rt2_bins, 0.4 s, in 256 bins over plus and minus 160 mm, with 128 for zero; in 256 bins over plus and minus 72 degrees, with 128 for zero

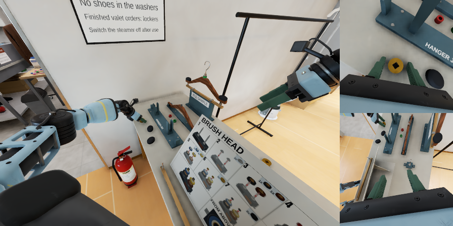R 603 -116 1136, 15 55 -82, 97 -25 1, 56. L 693 476 796, 54 -19 -82, -33 -94 0, 56. Base. Camera 194 35 1325, 73 32 -60, 40 -92 0

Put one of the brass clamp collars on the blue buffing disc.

0 128 128 128 128 128 128 126 128 129 128 128 128 128 197 128 128 128
